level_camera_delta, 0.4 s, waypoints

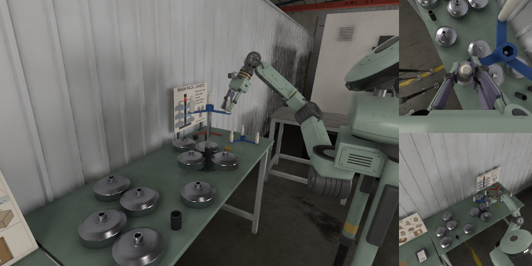R 139 231 1026, -45 85 -27, -55 -2 84, 23. Base. Camera 568, 1 33 94, 100 -2 0

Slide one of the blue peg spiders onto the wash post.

R500644501501500502488 B500500500
